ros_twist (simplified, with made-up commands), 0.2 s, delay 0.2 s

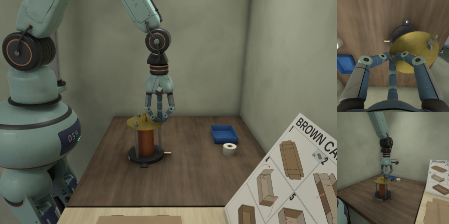R 409 13 945, 0 0 -100, -94 35 0, 13, tips 0 -15 146, 12 7 146, -12 7 146. Camera 553 -808 1274, -13 93 -35, 99 14 0

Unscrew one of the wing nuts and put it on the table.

twist: {linear: {x: 0.002, y: -0.002, z: 0.048}, angular: {x: 0.00, y: 0.00, z: -0.04}}
gripper: {position: 0.000}
thumb: {thumb_x: 0.000, thumb_y: 0.000, thumb_z: 0.000}
index: {index_x: 0.000, index_y: 0.000, index_z: 0.000}
middle: {middle_x: -0.002, middle_y: 0.005, middle_z: 0.001}
